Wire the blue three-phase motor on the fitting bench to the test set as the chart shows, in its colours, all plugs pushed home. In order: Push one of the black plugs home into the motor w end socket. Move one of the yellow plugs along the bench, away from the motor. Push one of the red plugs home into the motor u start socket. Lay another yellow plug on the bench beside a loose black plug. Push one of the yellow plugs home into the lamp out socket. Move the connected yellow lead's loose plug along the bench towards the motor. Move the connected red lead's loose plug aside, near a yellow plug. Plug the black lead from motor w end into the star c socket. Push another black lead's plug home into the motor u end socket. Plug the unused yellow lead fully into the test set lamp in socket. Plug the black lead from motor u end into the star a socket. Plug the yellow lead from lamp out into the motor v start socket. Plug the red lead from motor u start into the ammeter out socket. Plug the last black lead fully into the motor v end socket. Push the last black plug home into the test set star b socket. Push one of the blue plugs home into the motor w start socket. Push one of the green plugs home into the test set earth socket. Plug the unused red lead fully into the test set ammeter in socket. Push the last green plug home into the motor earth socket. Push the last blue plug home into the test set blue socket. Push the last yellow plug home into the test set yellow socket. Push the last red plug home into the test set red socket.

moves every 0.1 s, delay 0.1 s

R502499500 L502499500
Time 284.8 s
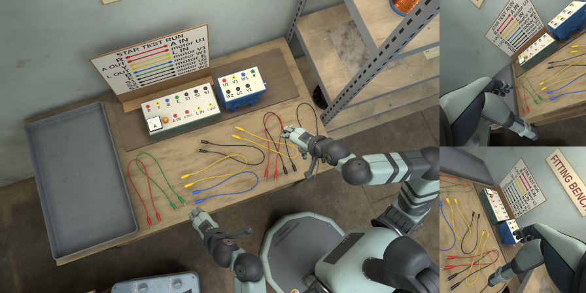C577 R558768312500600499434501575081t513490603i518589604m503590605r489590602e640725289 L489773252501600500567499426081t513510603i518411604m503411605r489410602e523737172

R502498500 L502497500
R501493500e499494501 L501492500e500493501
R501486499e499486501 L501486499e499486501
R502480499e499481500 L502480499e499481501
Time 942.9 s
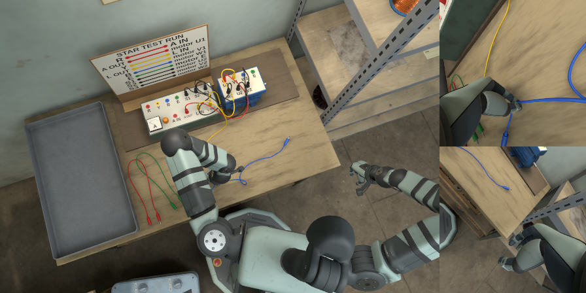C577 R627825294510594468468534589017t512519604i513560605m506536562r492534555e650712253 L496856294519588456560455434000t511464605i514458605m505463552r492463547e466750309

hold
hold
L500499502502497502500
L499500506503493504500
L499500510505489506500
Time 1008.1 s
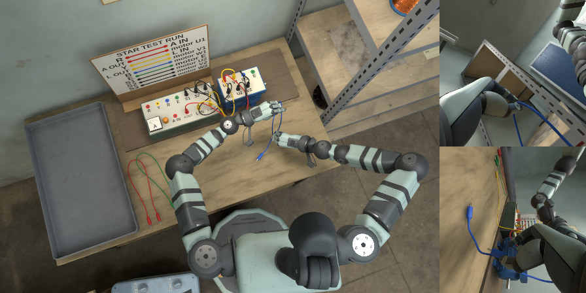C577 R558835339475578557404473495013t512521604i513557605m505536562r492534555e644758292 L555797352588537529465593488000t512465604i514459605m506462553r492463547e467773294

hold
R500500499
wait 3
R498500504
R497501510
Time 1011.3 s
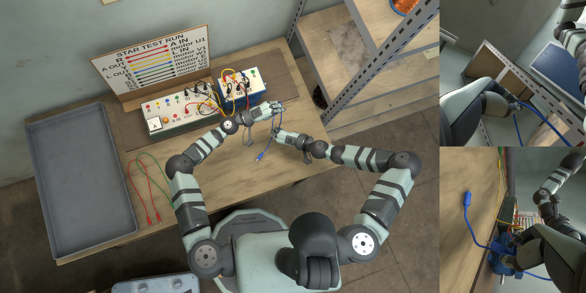C577 R557836344476571566404472495010t512523604i513555605m505537562r492534555e642762294 L555797352588537529465593488000t512465604i514459605m506462553r492463547e467773294

R501499499t500502500i500498500
Rt500505500i500495500
hold
R499499498t500505500i500495500
Rt500504500i501495500
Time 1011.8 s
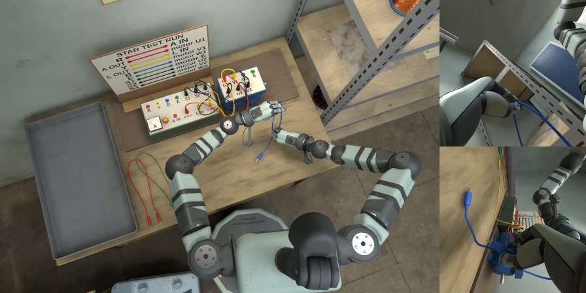C577 R557836344476571566404472495004t512527604i513551606m505537562r492534555e642762294 L555797352588537529465593488000t512465604i514459605m506462553r492463547e467773294

Rt500504500i501495500
Rt500504500i501494500
Rt500504500i500495499
Rt500501500i500498500
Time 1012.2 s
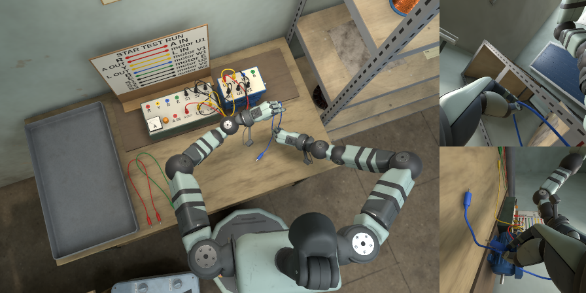C577 R557836344476571566404472495000t512531605i514546606m505537562r492534555e642762294 L555797352588537529465593488000t512465604i514459605m506462553r492463547e467773294

Rt501507498i501492498m500500499r500500499
Rt501513495i502486495m500500497r500500497
Rt502517493i503482492
Rm500500497
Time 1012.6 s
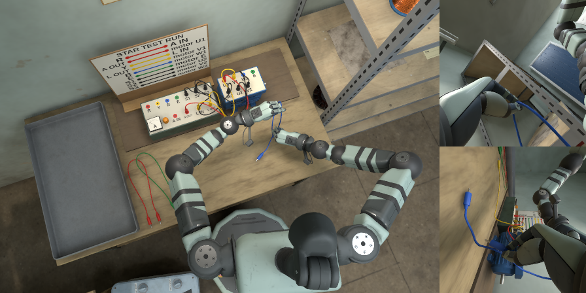C577 R557836344476571566404472495000t512532605i514544606m505537561r492534554e642762294 L555797352588537529465593488000t512465604i514459605m506462553r492463547e467773294

Rt502517494m500500497r500500498
Ri502484493r500500498
Rm500500497r500500498
Rt502517493i502484492r500500498
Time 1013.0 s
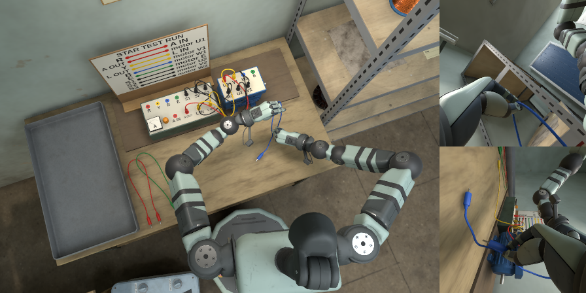C577 R557836344476571566404472495000t512533604i515542605m505537557r492534551e642762294 L555797352588537529465593488000t512465604i514459605m506462553r492463547e467773294

Rt502519493i502483492m500500498r500500498
Rt503519493m500500498r500501498
hold
hold
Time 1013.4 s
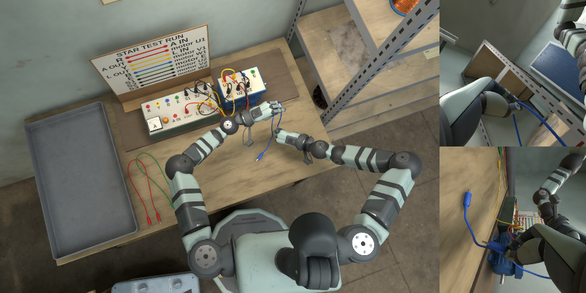C577 R557836344476571566404472495000t511534604i515541605m505537555r492534549e642762294 L555797352588537529465593488000t512465604i514459605m506462553r492463547e467773294

Rm500501499r500501499
hold
hold
Rt503517493i502484492
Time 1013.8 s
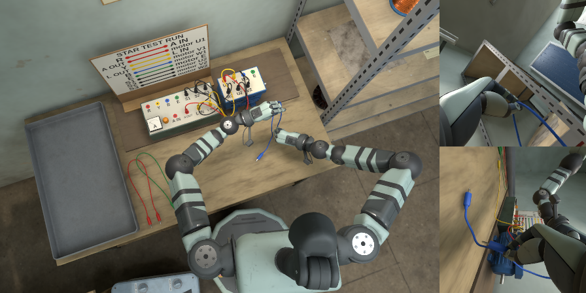C577 R557836344476571566404472495000t511534604i515541605m505538553r492535548e642762294 L555797352588537529465593488000t512465604i514459605m506462553r492463547e467773294

Rt503509496i501492496m500499502r500500502
Rt502497499i499505500m500499506r500498505
Rt501491500i498513500r500498506
Rt502490501i498514501m500500505r500499506
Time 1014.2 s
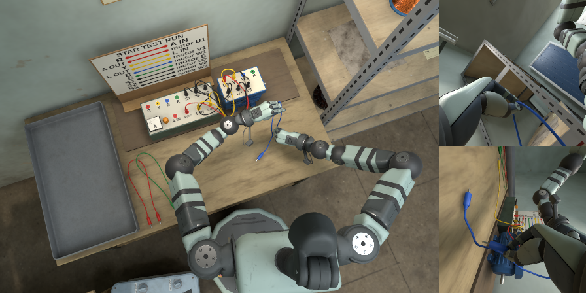C577 R557836344476571566404472495000t511534604i515542605m505537555r492535550e642762294 L555797352588537529465593488000t512465604i514459605m506462553r492463547e467773294

Rt500492501m500500502
Ri499503500m500500502
Rt500499500m500500502
hold
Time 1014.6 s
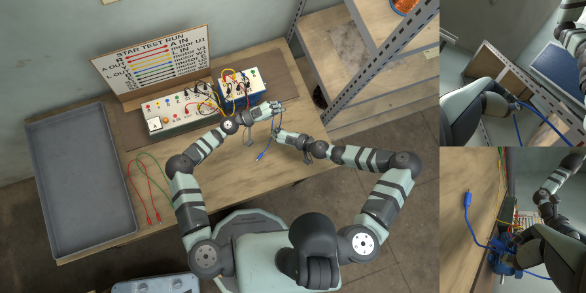C577 R557836344476571566404472495009t513524605i513555605m505537560r492534555e642762294 L555797352588537529465593488000t512465604i514459605m506462553r492463547e467773294

R500499498
R500498497m500500501
hold
hold
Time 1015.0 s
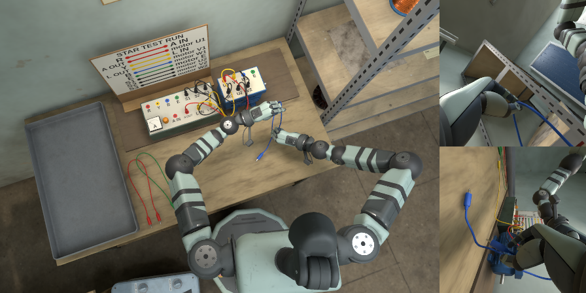C577 R557835343476571566404472494009t513524605i513554605m505537562r492534555e642762293 L555797352588537529465593488000t512465604i514459605m506462553r492463547e467773294

hold
hold
R499500499
hold
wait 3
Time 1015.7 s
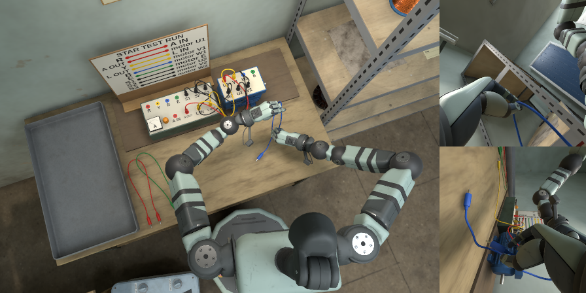C577 R557835343476571566404473495009t513524605i513554605m506536562r492534555e642762293 L555797352588537529465593488000t512465604i514459605m506462553r492463547e467773294

R501499497t500497500i500503500
R501499496
R500502496
R498505497
R497507497
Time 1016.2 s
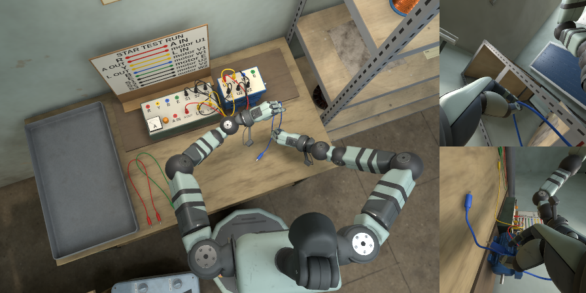C577 R557836342476571566404472495013t513521605i513557605m505537562r492534556e643762293 L555797352588537529465593488000t512465604i514459605m506462553r492463547e467773294

R497506497
R498504498
hold
hold
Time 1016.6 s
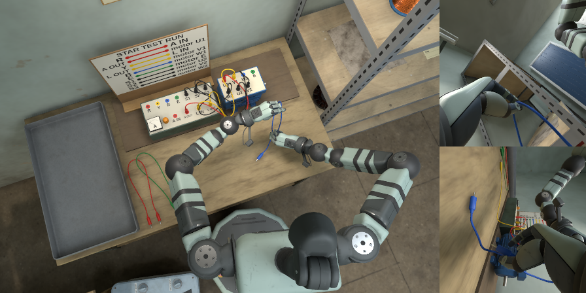C577 R556839342476571566404473495013t513521605i513557605m505537562r492534556e641764294 L555797352588537529465593488000t512465604i514459605m506462553r492463547e467773294

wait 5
R499500500t500503500i500499500
Rt500506500i500496500
Rt500506500
R500499499t500505500i500496500
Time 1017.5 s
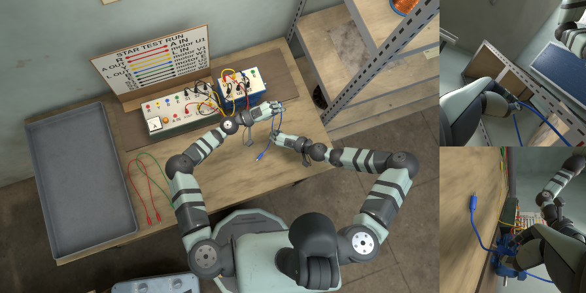C577 R556839342476571566404473495010t513523605i513556605m505537562r492534556e641764294 L555797352588537529465593488000t512465604i514459605m506462553r492463547e467773294

Rt500505500i500496500
Rt500505500i500496500
Rt500505500i501495500
Rt501504498i501496498
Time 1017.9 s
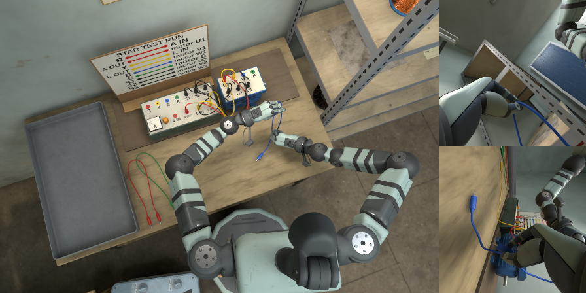C577 R556839342476571566404472494003t513529605i513552605m505537562r492534556e641764294 L555797352588537529465593488000t512465604i514459605m506462553r492463547e467773294

Rt501511496i502489496m500500498r500500498
Rt502518492i503482492m500500497
Rt502519492r500500497
Ri503482493m500500497
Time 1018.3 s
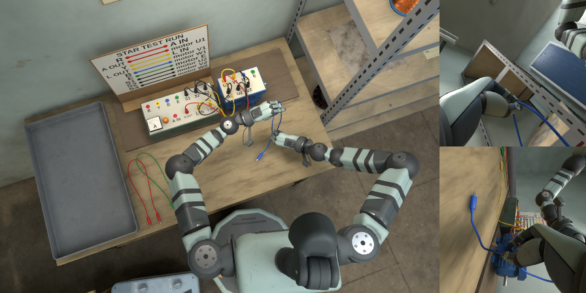C577 R556839342476571566404473495000t513530604i513550605m506537561r492534554e641764294 L555797352588537529465593488000t512465604i514459605m506462553r492463547e467773294

Rm500500497r500500498
Rr500500498
Rm500500497r500500498
hold
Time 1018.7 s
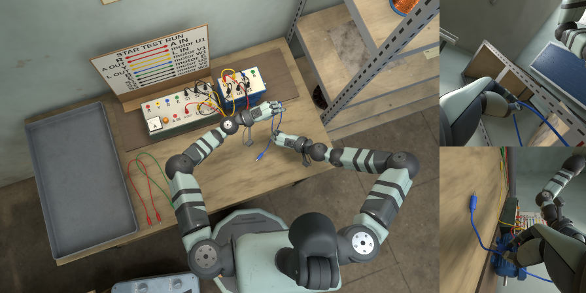C577 R556839342476571566404473495000t513531604i514550605m506537557r492534552e641764294 L555797352588537529465593488000t512465604i514459605m506462553r492463547e467773294

Ri503482492m500500497r500500498
L498500498
L494504499
Rm500501498r500501498 L490509499
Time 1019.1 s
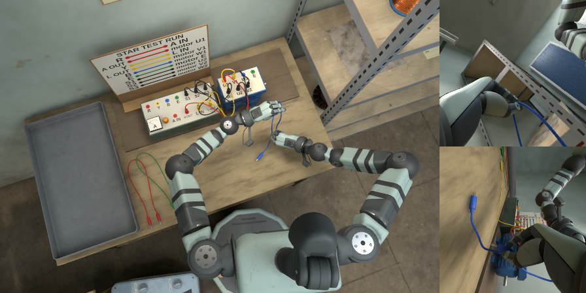C577 R556839342476571566404473495000t512531604i516550605m506537554r492534549e641764294 L555797352588537529465593488000t512465604i514459605m506462553r492463547e466773294

L484515499
Rt506517493 L480521498e496520492
L479523497e497522491
Rt507517493r500501499 L480524497e500522491
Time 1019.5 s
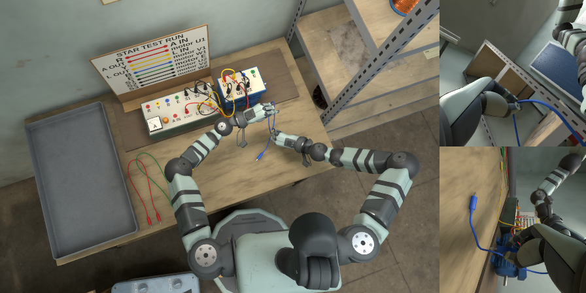C577 R556839342476571566404473494000t511532604i517550605m506538553r492535547e641764294 L549803352588537529465593488000t511465604i514459605m506462553r492463547e465779291

L485523495
L489521493
L494517493
Rt502518492 L498511494
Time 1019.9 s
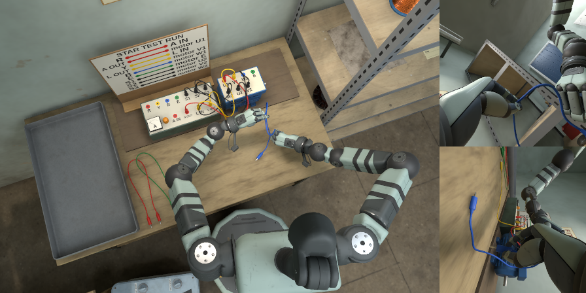C577 R556839342476571566404473495000t512531604i517550605m506538552r492536547e641764294 L542814351588537529465593488000t511465604i514459605m506462553r492463547e465787288

L500506496t502492497i501506497m500500502r500501501
Lt501506499i499492500m500501506r500501504
Lt501515500i498480501m500501507r500503506
L500498498t501516500i498482500m500500505r500502506
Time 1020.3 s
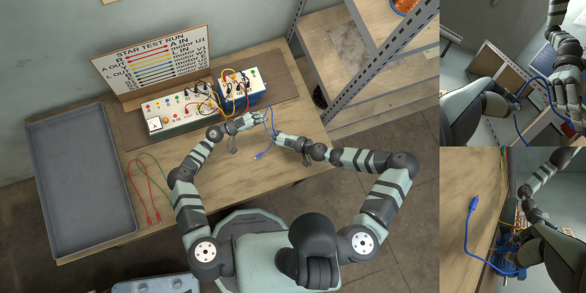C577 R556839342476571566404473495000t509532603i517550605m506538552r492536547e641764294 L542817350588537529465593488000t512466604i514457605m506463555r492464549e466790287

Li499488500m500499503r500501504
Lm500500502r500500503
hold
L498498498
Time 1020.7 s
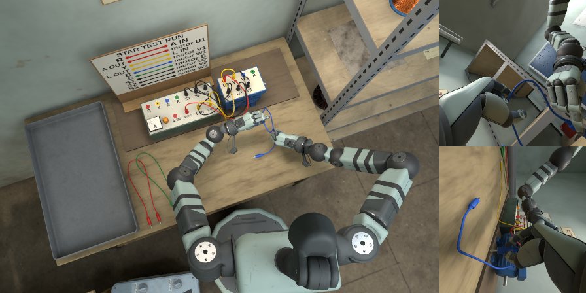C577 R556839342476571566404473495000t509533603i517550605m506538552r492536547e641764294 L542817350588537529465593488017t512481604i512440605m506463561r492466555e466790287

L493496496m500500501
L486494494
L480491492
L477489491
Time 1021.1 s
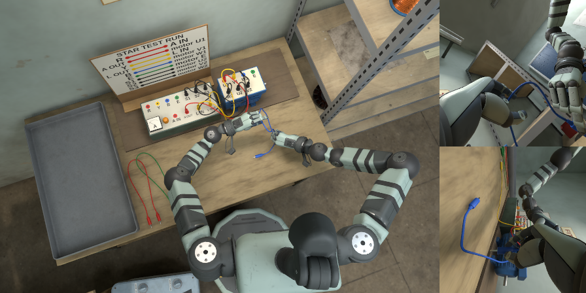C577 R556839342476571566404472495000t508533603i517550605m506538552r492536547e641764294 L539816349588537529465593488018t512482604i512440605m506463562r492466556e463788287

L484492493
hold
hold
hold
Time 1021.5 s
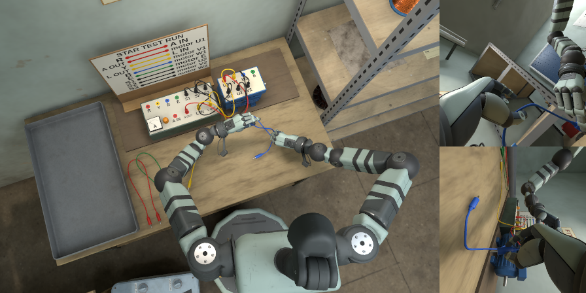C577 R556839342476571566404473494000t508533603i517550605m506538552r492536547e641764294 L532813346588537529465593488018t513482604i512440605m506463562r492466556e456784285

hold
hold
hold
Rt507516494i499482492
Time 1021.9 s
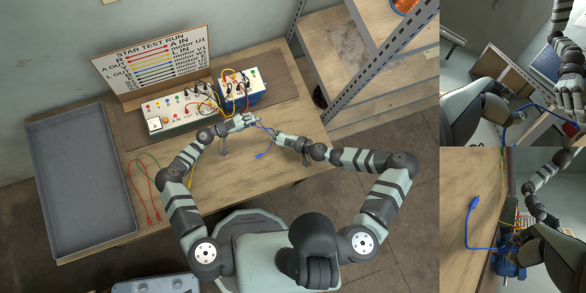C577 R556839342476571566404473495000t508533603i517550605m506538552r492536547e641764294 L532813347588537529465593488018t512482604i512440605m506463562r492466556e457784285

hold
hold
hold
hold
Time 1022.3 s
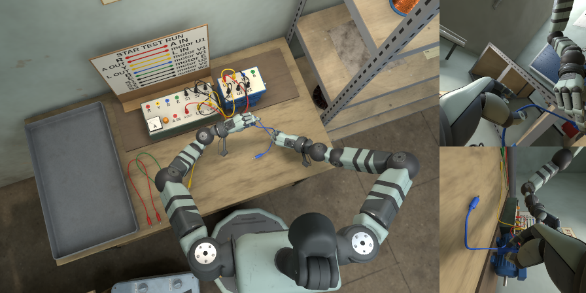C577 R556839342476571566404473495000t508532603i515550605m506538552r492536547e641764294 L532813347588537529465593488018t513482604i512440605m506463562r492466556e457784285

L500500498499500504500t500504501i500497500
L500502497498500508500t500506501i500495500
L500504497497500511500
L500506496495500514500t500502500
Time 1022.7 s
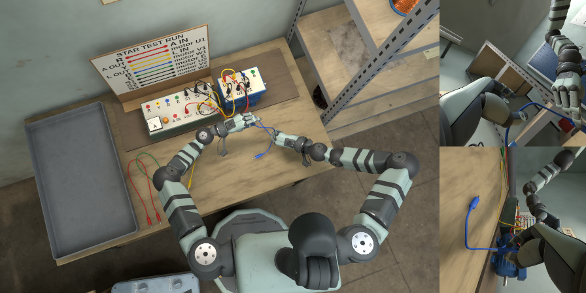C577 R556839342476571566404473495000t508532603i515549605m506538552r492536547e641764294 L532814346586543529460590487022t512485605i512437605m506463562r492466556e455780286

L500507496494500516500
L500507495495500517500
L500507494495500516500
L499505494495500516500
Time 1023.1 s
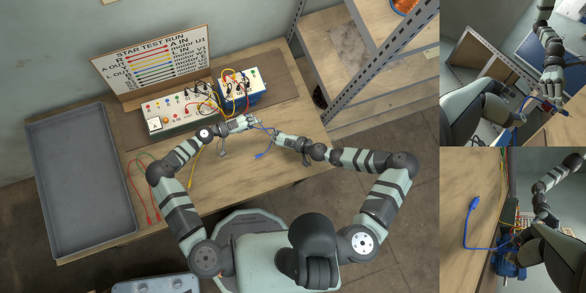C577 R556839342476571566404473495000t508532603i515549605m506538552r492536547e641764294 L532818345574563525440578480026t512487605i512435605m506463562r492466556e452766289

L497500493495500517500e499466502
L496495492495500516500e501463500
L496492493494501516500e504464500
L497490494494501516500
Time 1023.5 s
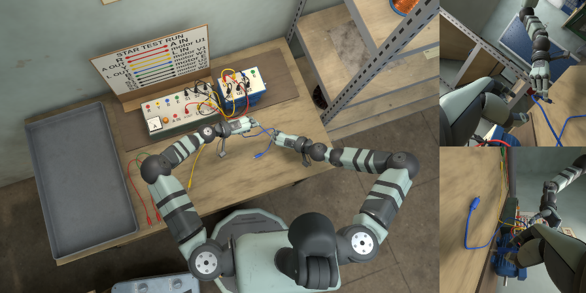C577 R556839342476571566404473495000t508532603i515549605m506538552r492536547e641764294 L530820342556580519424559474026t512487605i512435605m506463562r492466556e452751289

L497491494495500516500
L496490495495500516500
L494488493496500512500
L493486491498500507500
